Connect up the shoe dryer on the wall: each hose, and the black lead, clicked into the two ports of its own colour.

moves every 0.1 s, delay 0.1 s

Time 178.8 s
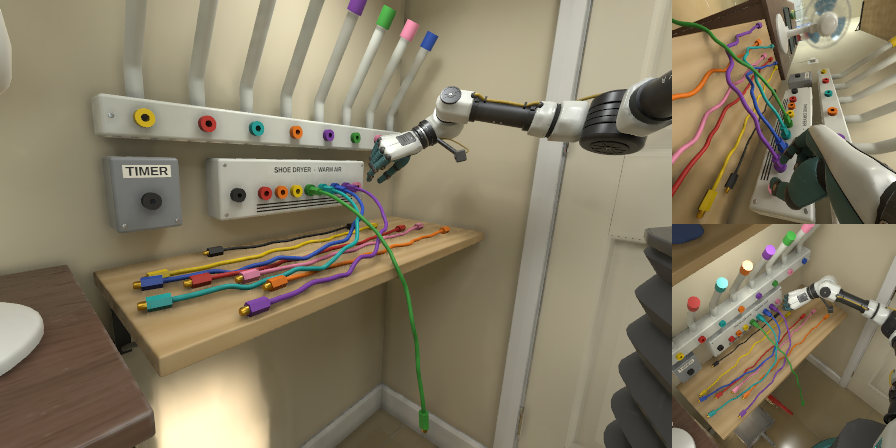C512 R529508458458574552417492445012t516528624i515566625m506544570r490541562l478540556e632470401

R513505513504521496500t499500500r500500502l500500502
R512505512503521496500m500500502r500500502e506474502
R511505510503520497500r500500502e503493500
R512505509503520497500r500500502l501500501e503526496
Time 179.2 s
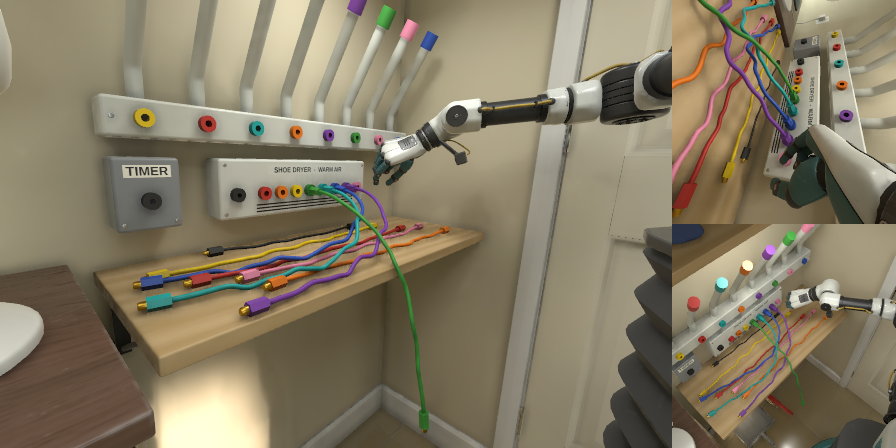C512 R534511463477574563405499468012t515528624i515566625m506544573r490540564l478540558e635461401

R513506509504521497500m500499501r500500502e502544492
R515506508504521497500l501499501e499548492
R515507507505521497500m500499501e496544490
R516506505505521497500m500500501e493542489
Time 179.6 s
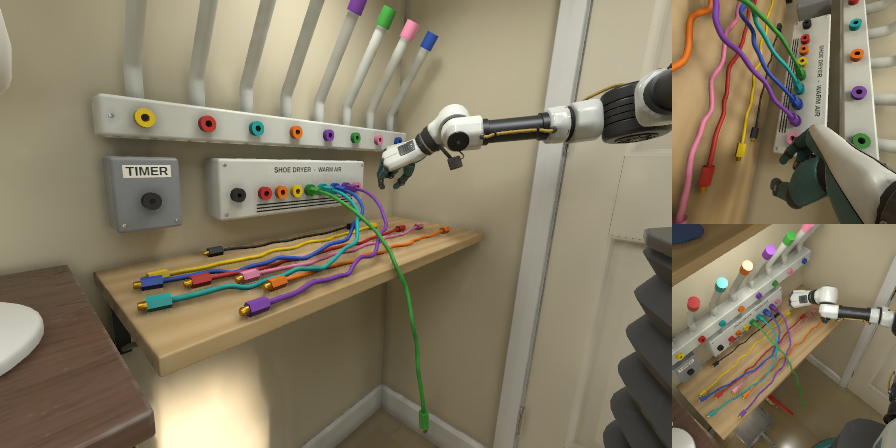C512 R539514467495572569401503490011t515528624i515566625m506543574r490540566l479539559e635476399

R516508503505521497500
R517508503505521497500
R517510503505521497500
R518511503504521497500
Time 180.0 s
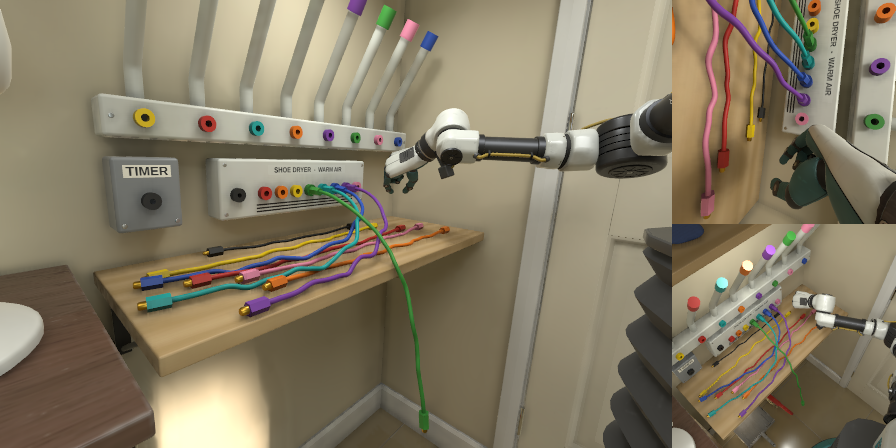C512 R547517469520567572402507520011t515528624i515566625m506543574r490540566l479539560e631492394

R518512503504521497500
R518513503504521497500
R517515503504520497500
R516516503504518497500
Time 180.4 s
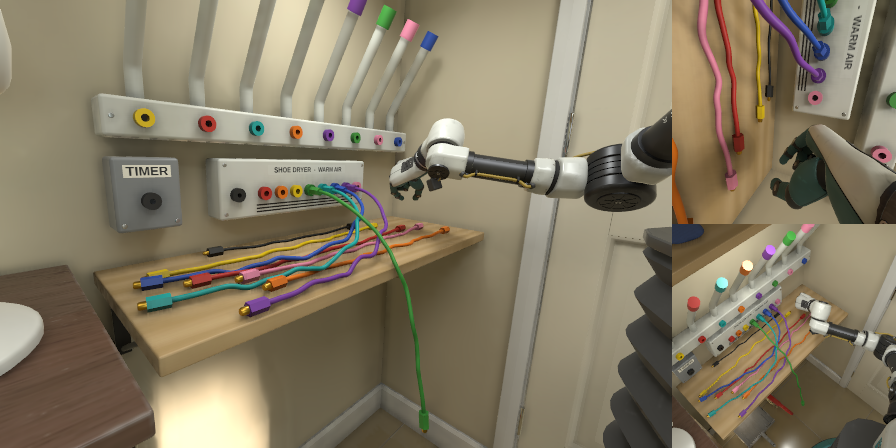C512 R553522470538564567410508543011t515528624i515566625m506543574r490540566l479539560e622504388

R513517504504516497500
R511517504503514498500
R506515503502511498500
R503511502502507499500
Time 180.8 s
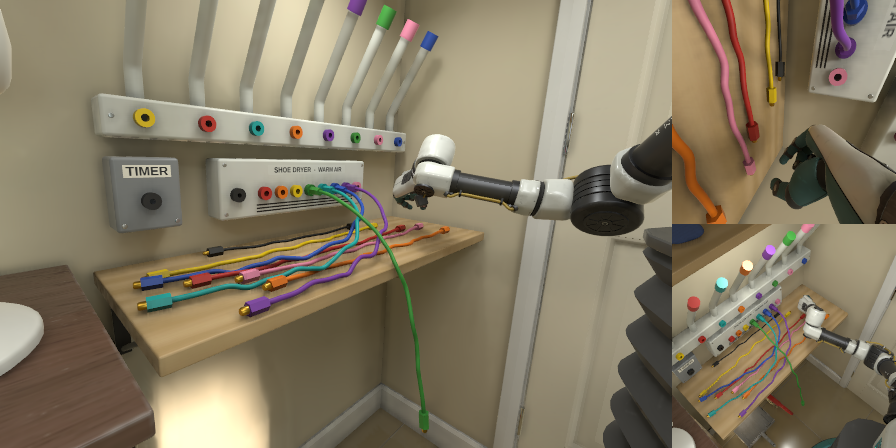C512 R558529471553560560421509561011t515528624i515566625m506543574r490540566l479539560e614511383

R500507500501504499500
hold
hold
hold
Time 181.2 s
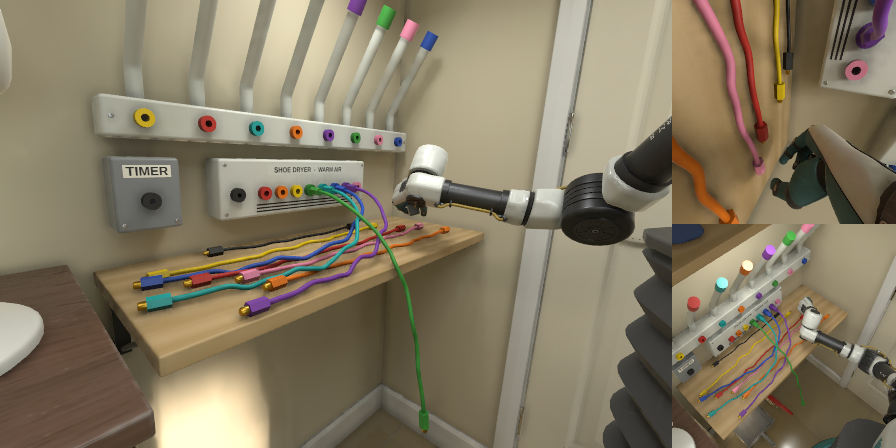C512 R558532472557558558424509565011t515528624i515566625m506543574r490540566l479539560e611513381

R502503500
R503509502
R504518503500501500500
R504523503
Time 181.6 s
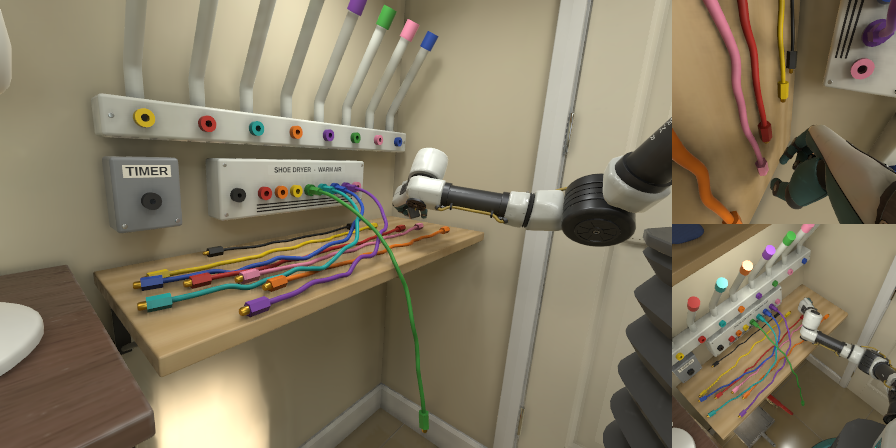C512 R559535473557559558424509565011t515528624i515566625m506543574r490540566l479539560e611514381

R503521501
R502515500500500500500
R501507499
hold
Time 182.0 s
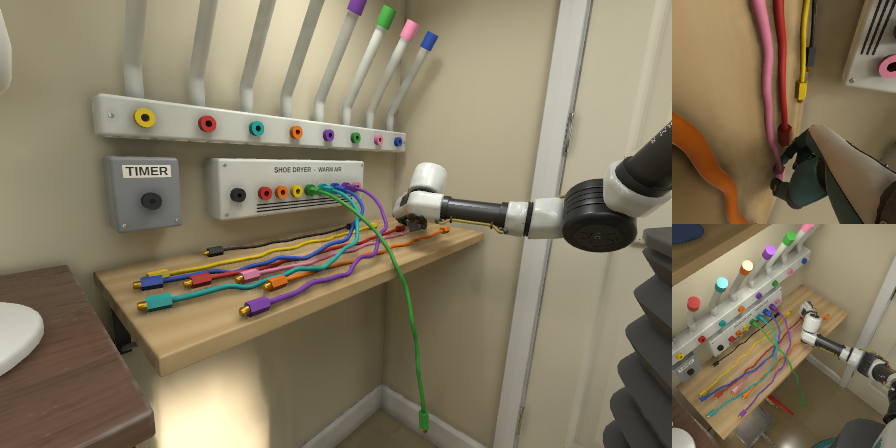C512 R560542473557558558425509565011t515528624i515565625m506543574r490540566l479539560e610515379

hold
R501501499t500504500i501496500
hold
R501500499t500504500i501495500
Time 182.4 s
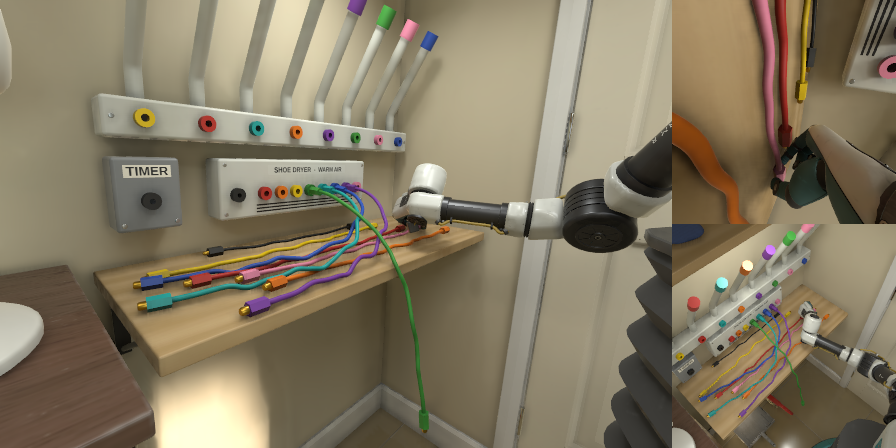C512 R560542473557558558425509565008t515531624i515564626m506543574r490540566l479539560e610515379

Rt500504500i501494500
Rt500499500i501496500
Rt501510497i502488496m500500499r500500499l500500499
R502496499t502522492i504478491m500500497r500500497l500500497
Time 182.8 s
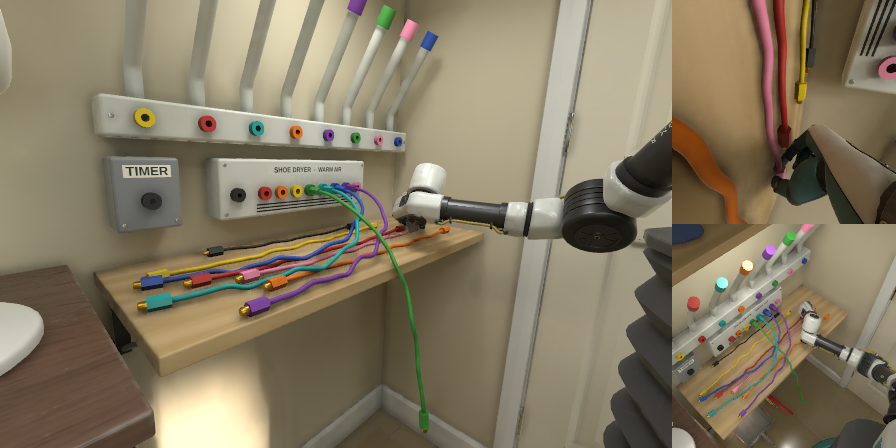C512 R559542473557558558425509565006t515531624i515562626m506544574r490540566l479539559e610515379

R502490498t503530487i506471486
R501481498m500500497r500500497l501500497
R501473498t502523492i504480492m500500497r500500497l501501497
R500474499t501514496i502488496m500500497
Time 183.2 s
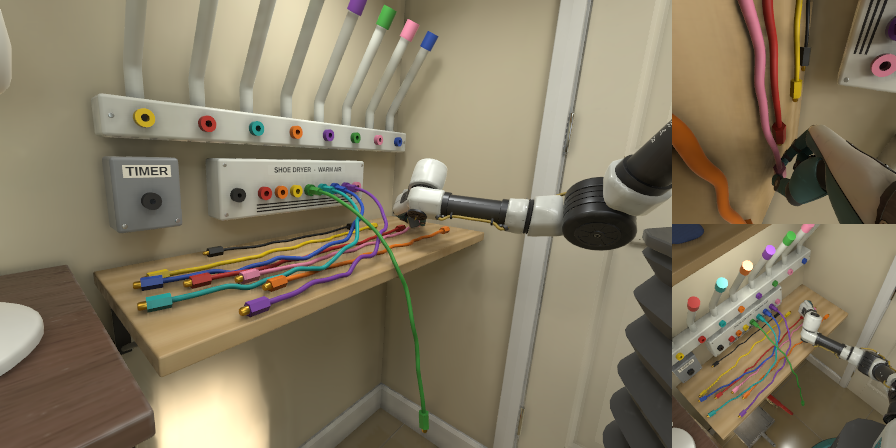C512 R560537473557559557425510565003t516533624i516560625m506544570r490540562l479539556e612514381

R501480499t501513496m500500497r500500497l500500498
R500489499t500513496m500500497r500500497l500500498
Rm500500497l500500498
hold
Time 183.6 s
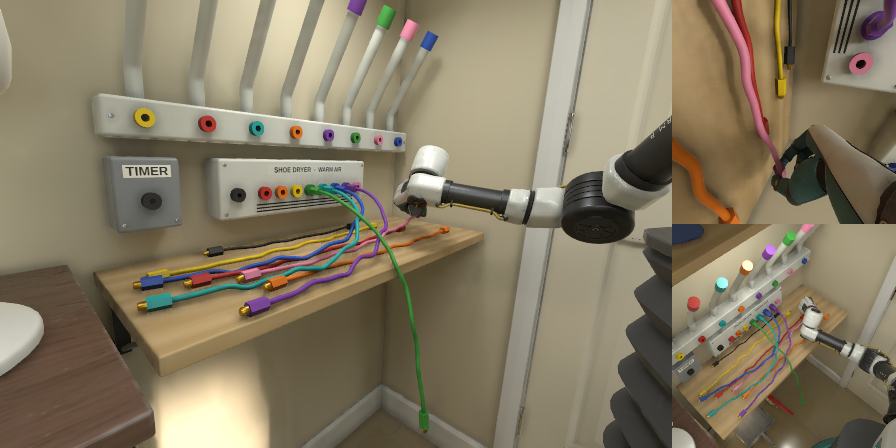C512 R560532473557559557425510565004t516533624i516560625m506544567r491540558l479540553e612512382

Ri502488496m500500497r499501498l500501499
hold
R499495499t501518494i503485495m500501498l500501499
R496490499t501519493i503484494m500501498r500502499l500501499
R489481499500499500500i503482494
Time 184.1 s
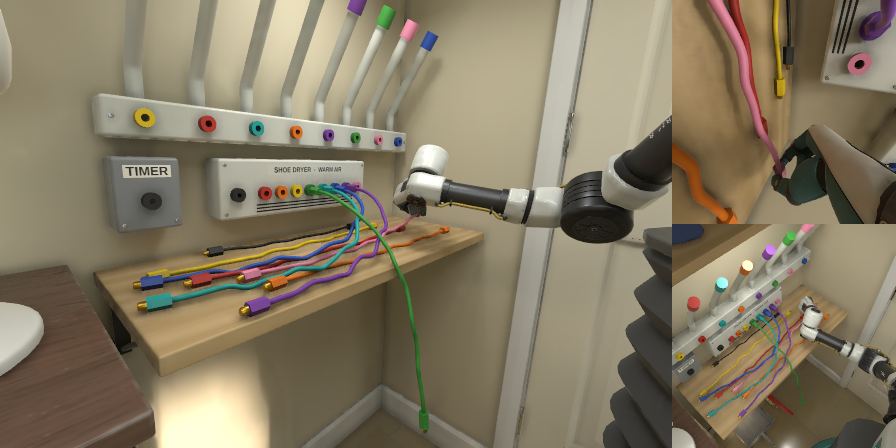C512 R559531473557559557425510565004t516533624i516561625m506545563r490541556l478541551e611512382

R481472498500498501500t501519493
R477469496499493501500
R480473494497487502500
R485479493496482502500
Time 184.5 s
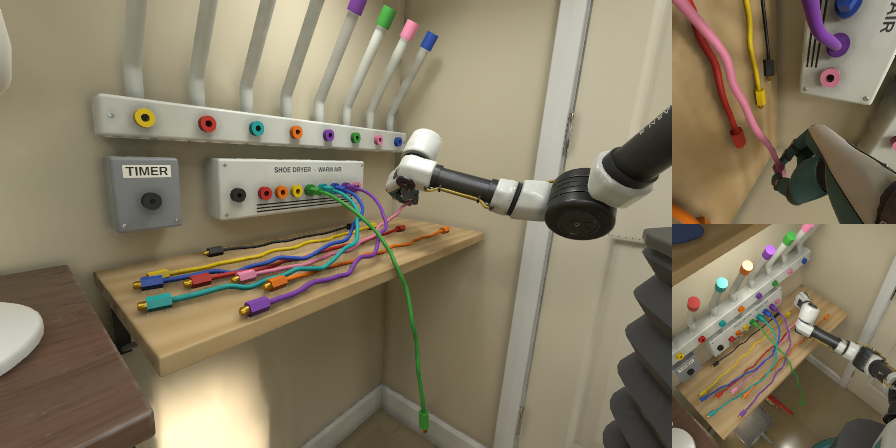C512 R551521473550561562418510556004t516534624i517561626m506545562r490543556l478541551e606510384

R489483493495480501500t501520493i502479492
R489485493494480500500t502524490i504475489
R490487493493480499500t501520493i504480492
R490488493492480499500
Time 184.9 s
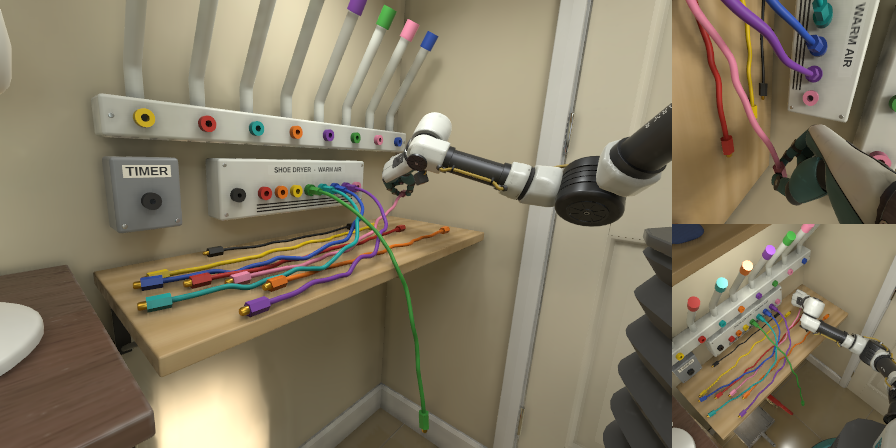C512 R546517471533566568406514533004t516534624i516560625m506545562r490543556l478541551e614504389

R491489493492480499500t502524490i505476489
R491489493492480500500t502528488i504472487
R491490493492480501500t503532485i506469484
R491490492491480503500t502528488i505473488
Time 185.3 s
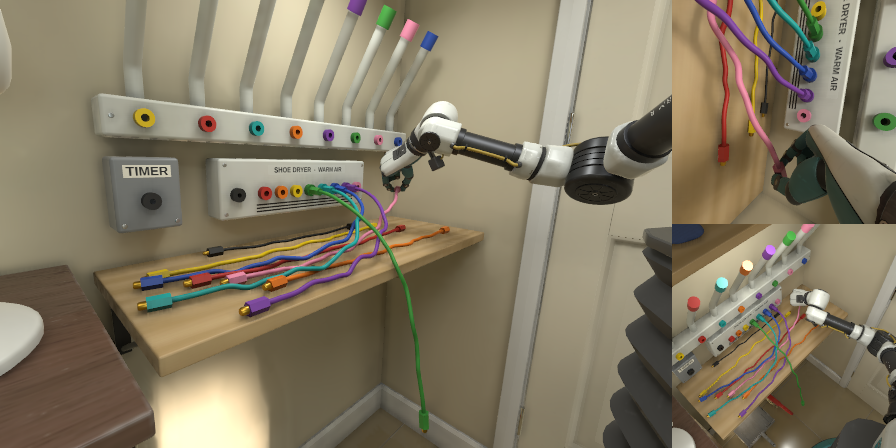C512 R542514469516572567401516507003t517534624i516560625m506545562r490543556l478541551e621495394

R491491492492481504500t502532485i506470485
R492492491493481506500t503535483i507466482
R492493491494481508500t504538479i508463478
R493493490494482510500
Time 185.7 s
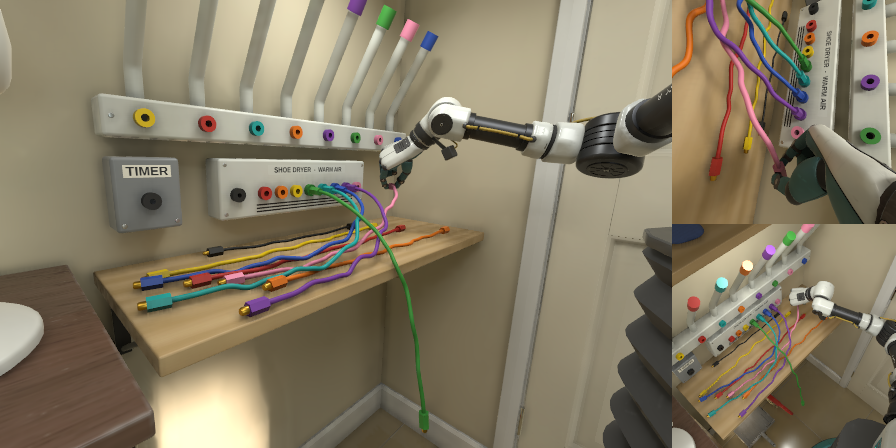C512 R538512466497578563402509484003t517534624i516560625m506545562r490543556l478541551e629482399

R492493490495482512500t503538480
R492494489496483512500
R492495490497483513500
R493495489498484513500
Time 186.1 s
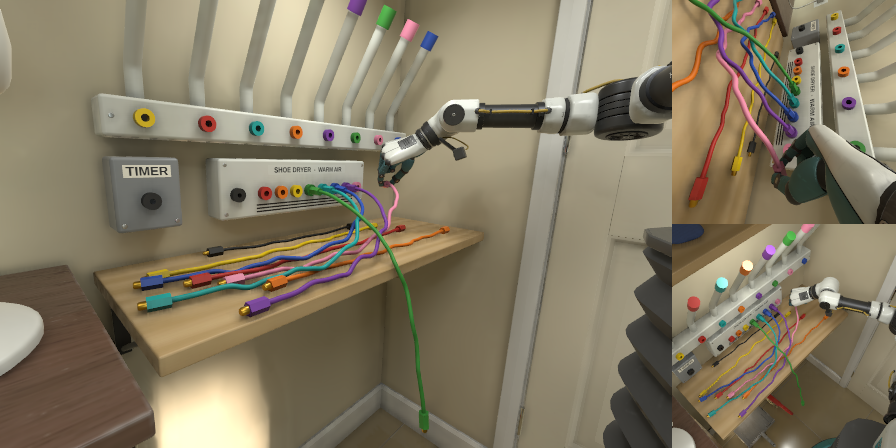C512 R534510463472578556407494463003t517535624i516560625m506545562r490543556l478541551e634467401

R492495489498484512500t502534483i507466482
R492495488499484511500t502537480i508463478
R491496488498484510500t501531485i506469484r500501499
R490496489499485508500t500524490i505476489m500501499l500501499
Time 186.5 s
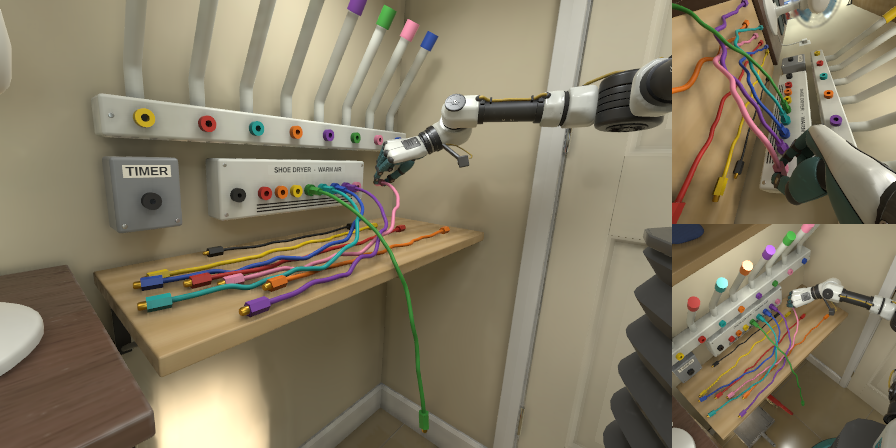C512 R530509460451573547419480445003t517535624i516560625m506545562r490543556l478541551e633468401

R489497490499487506500t498517494i503482493
R489498493499489504500
R491500498499492502500m500500501
R493500500499495501500
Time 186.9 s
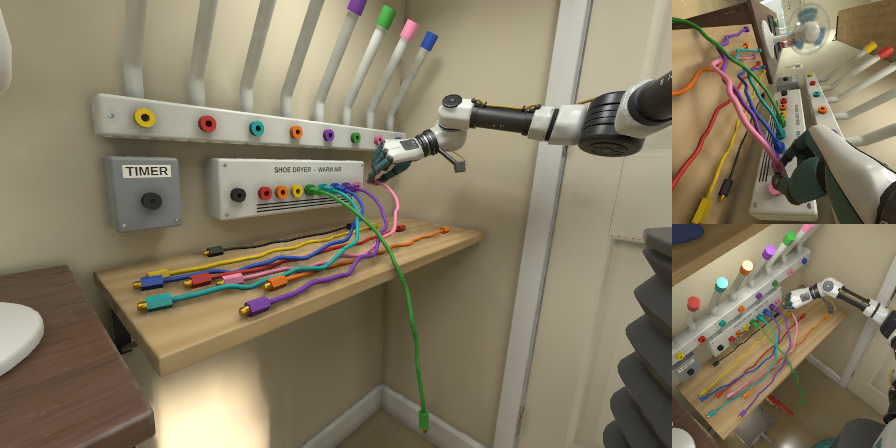C512 R525509457440570538429475434004t516534624i516560625m507546561r490543555l478542550e626479400

R496500500
hold
hold
hold
R500502502500499500500
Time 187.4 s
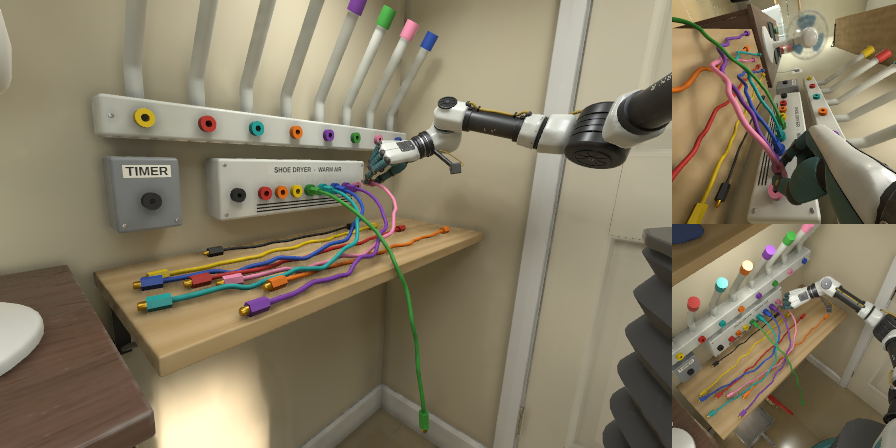C512 R524510458439570537430474433004t516534624i516560625m507546562r490543555l478542550e623481400

R499506506
R496510511499498499500
R494509512499498499500
R493506509499498499500
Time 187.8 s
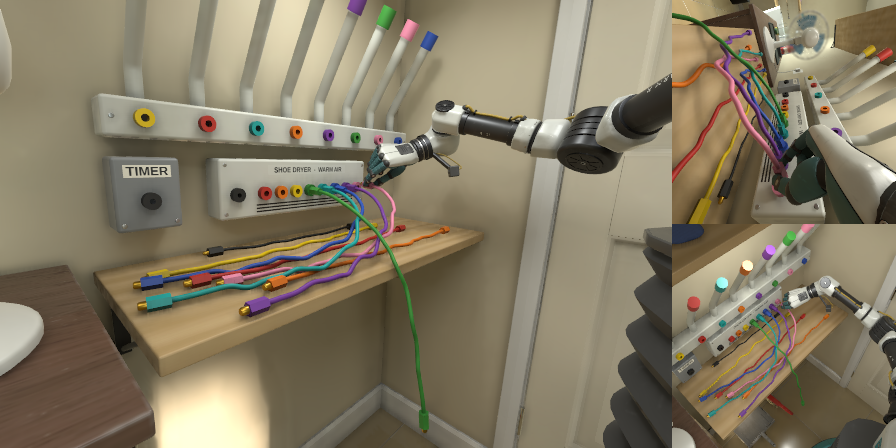C512 R523513461439571535431474432004t516534624i516560625m507546562r490543555l478542550e614485399

R494501505
R497498502
Rt501523491i504478491l500499501
Rt501527489i505474489
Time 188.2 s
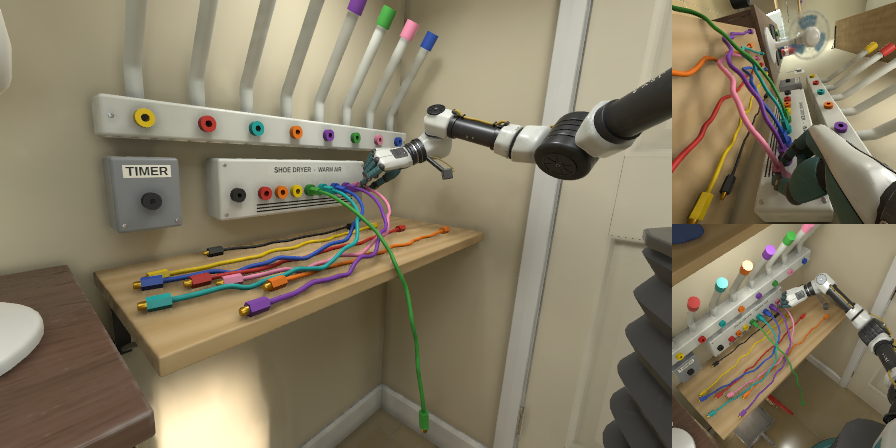C512 R521514463439571534432474431004t516534624i516560625m507546562r490543555l478542550e609486399

Rt502530486i506471486
R500498500t502533484i506467483
Rt503536481i508464480
R500498502501499500500t503537480i508462478
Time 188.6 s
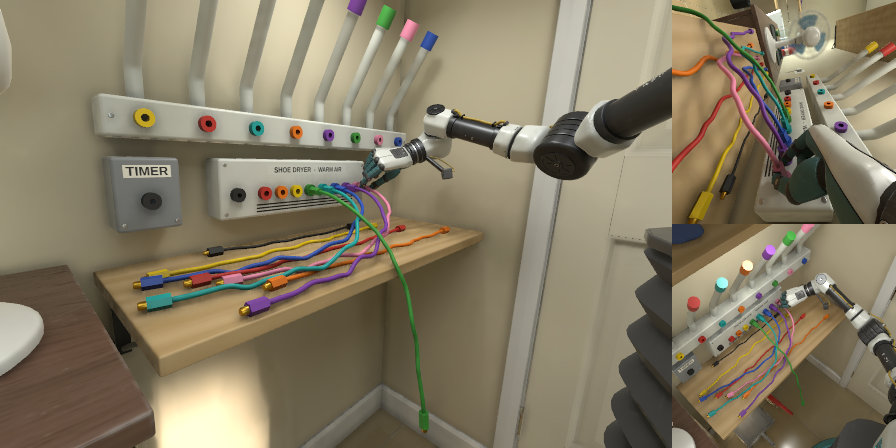C512 R521514463439571534432474431003t517535624i516560625m507546562r490543555l478542551e609486399

R500497503500496500500
R499497504500495500500
R498497504500496499500
R498498503500498499500
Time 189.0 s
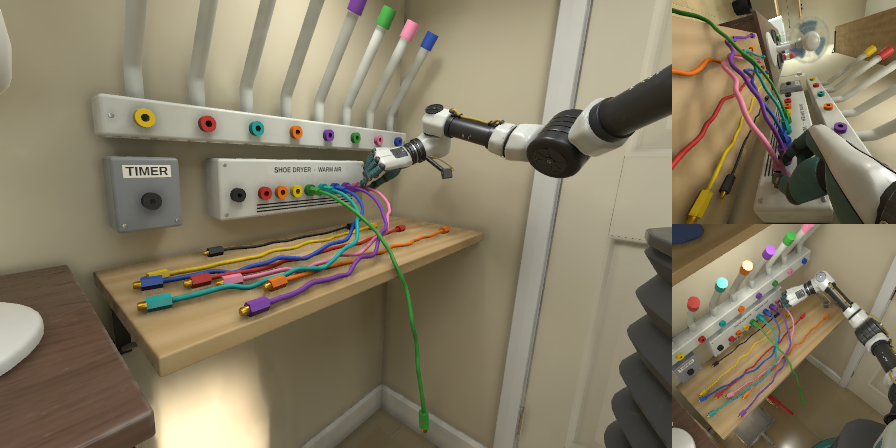C512 R521514464437572530436474428002t517536623i516561625m507546562r490543555l478542551e603485400

hold
hold
hold
R499498503501499501500t501534482i508463479
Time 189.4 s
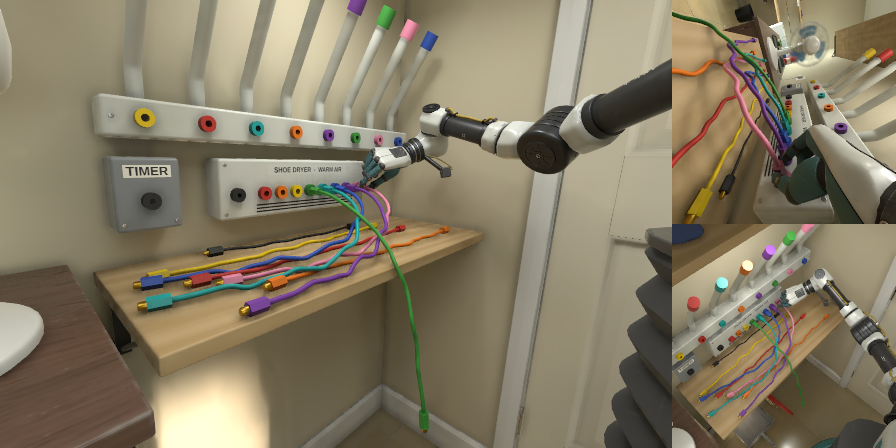C512 R521514464437572529437474427002t518536623i516561625m507546562r490543555l478542551e601484400

R499498504502497501500
R499498509503496502500t500533483i507464480
R498498509502496502500
R496498504501495501500t502532484i507465481e462455502
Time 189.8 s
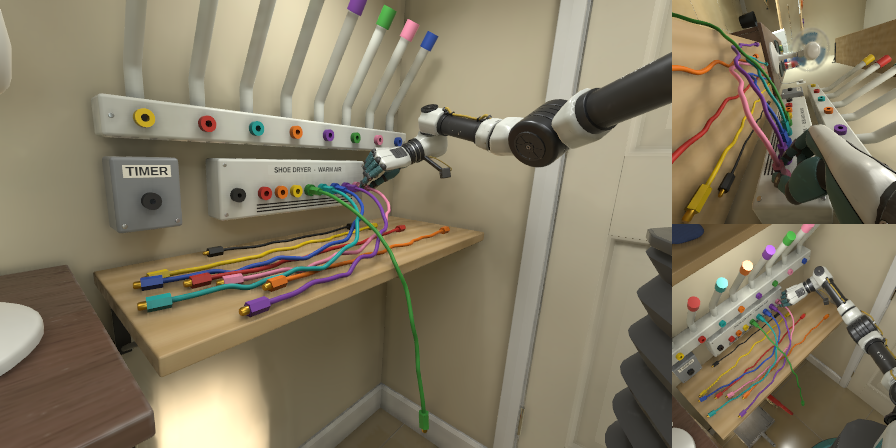C512 R521514465434571526442474423002t518537623i517562626m507546562r490543555l478542551e593478400

R495498500e474467501
Re489484500
hold
hold
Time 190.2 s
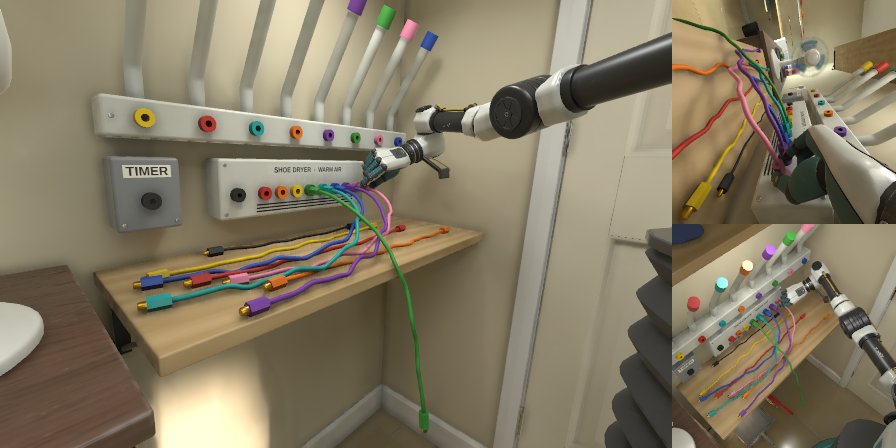C512 R521514465433571523445474421002t519537623i516562625m507546562r490543555l478542551e586470401

R496498500502501502500
R495498500503500503500e504506500
Re504506500
hold
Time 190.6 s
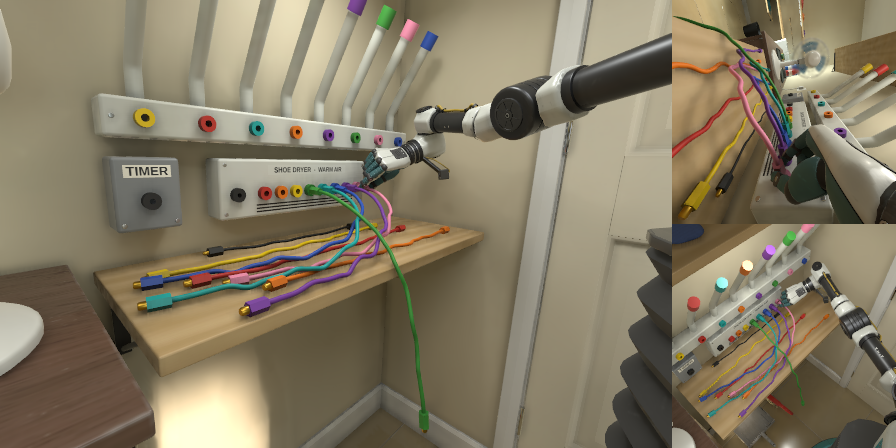C512 R520514465432569524446475420002t520537623i516562625m507546562r490543555l478542551e587471401

R496498500
hold
hold
hold
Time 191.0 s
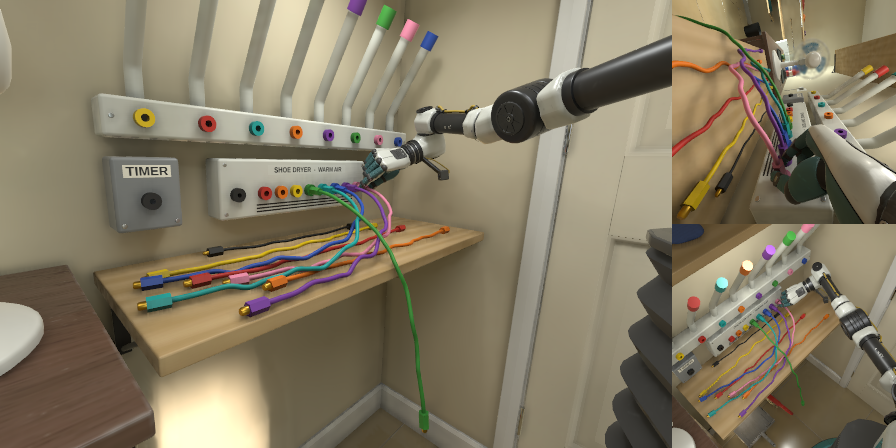C512 R520514465432569524446475419002t520537623i516562625m507546562r490543555l478542551e587471401

R495498499
R495497499e496495501
R495497500e495491500
hold
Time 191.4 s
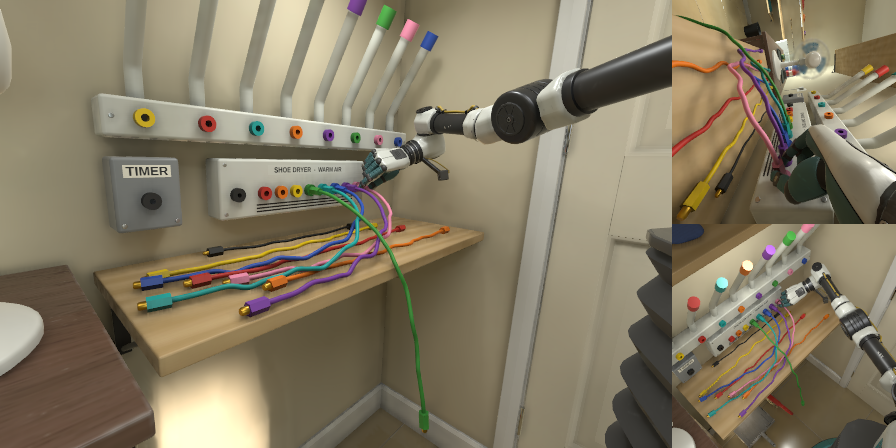C512 R520514465432569524446475420002t521537623i516561625m507546562r490543555l478542551e586470401

hold
hold
hold
R500498500t498524489i505473488e507512500
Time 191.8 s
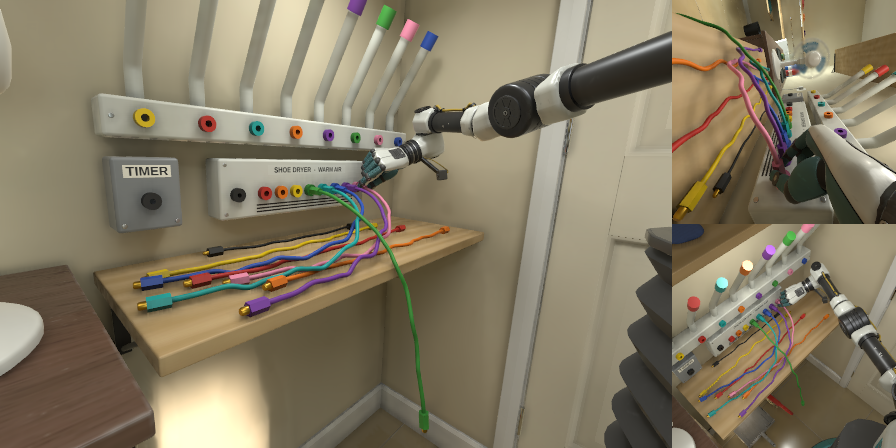C512 R519514465432569524446475420002t521537623i515561625m507546562r490543555l478542551e586469401

R501499498500501500500t499508497i501490497e514521500
R502499497t500499500i500501500e517523499
R503499496t500497500i500503500e516517498
R507495493t500496500i500504500
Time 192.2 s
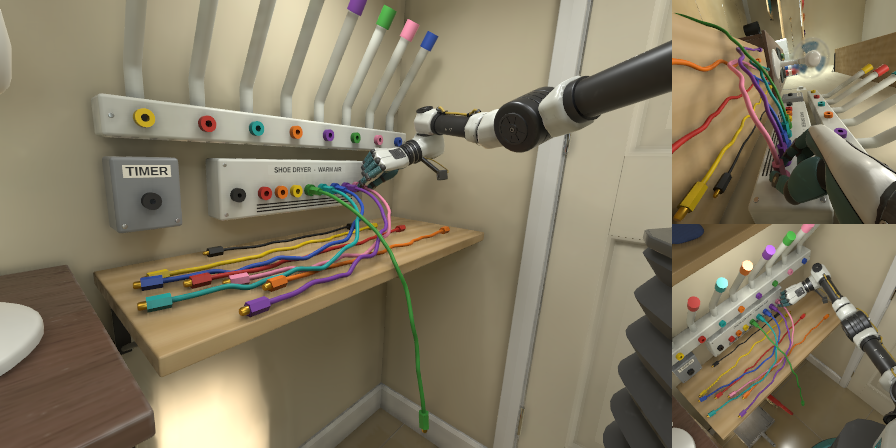C512 R520514465432569524446475420006t521534623i515564625m507546562r490543555l478542551e591476401

R511490490
R514486483501501500500
R514485477t498497501i500499500m500499505r500499502l500500501
R513487472500501500500t496497501i500499500m500498507r500498506l501498505
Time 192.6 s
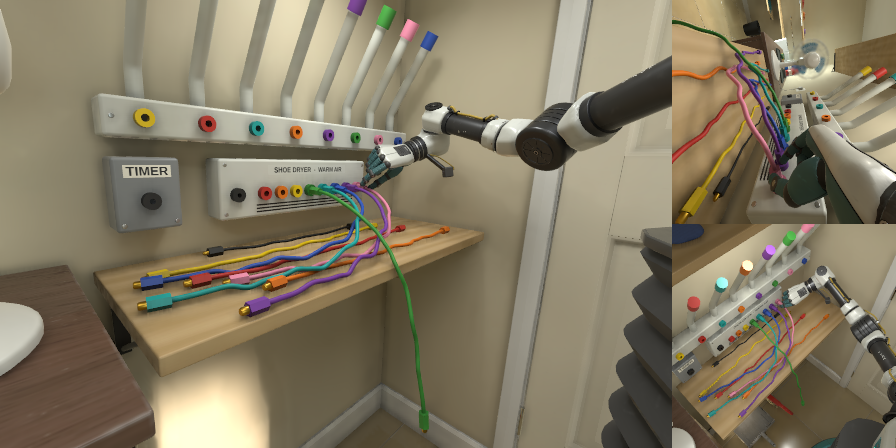C512 R523511460433569526445475420009t521531623i515566625m507545563r490543556l478542551e607483400

R506490468500503499500t495497501m500500506r500498504l501499504
R496496460500506497500m500499505r500498506l501498506
R488503452501508495500t498499500m500499505r500499505
R485509446500510493500t499499500l501499504
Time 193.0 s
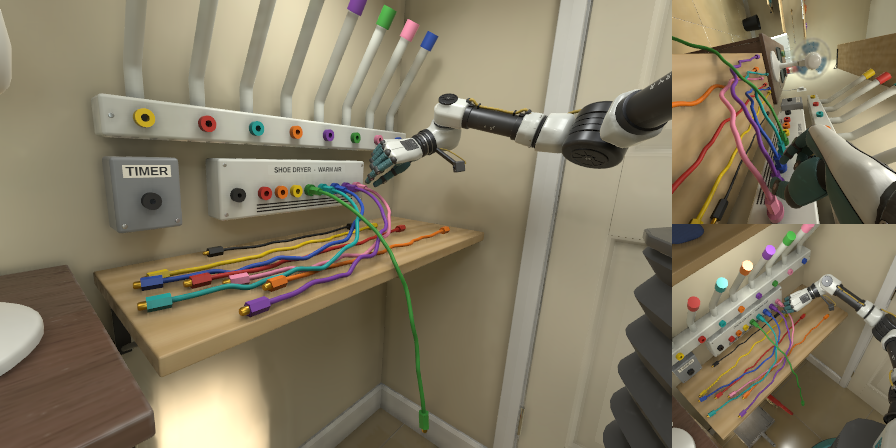C512 R523510447437572530438478424011t516529624i515566625m507543571r490540563l478539558e626479400

R486513443500512490500t499499500
R491514444499513489500m499501501r500500502
R495513447499512488500
R502513450499513487500
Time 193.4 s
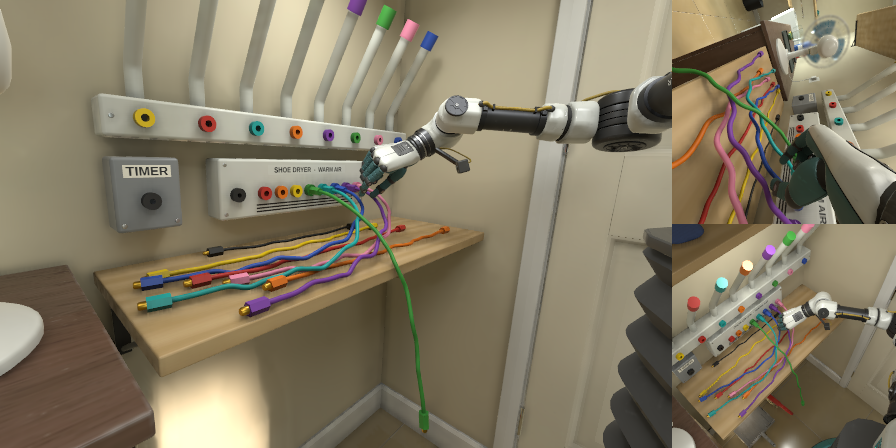C512 R520516428453580538425487435012t515528624i515566625m506544574r490540566l479539560e634474399

R507515450499514486500m500500501
R514517450501516486500
R520519450502516487500
R527521451505516490500
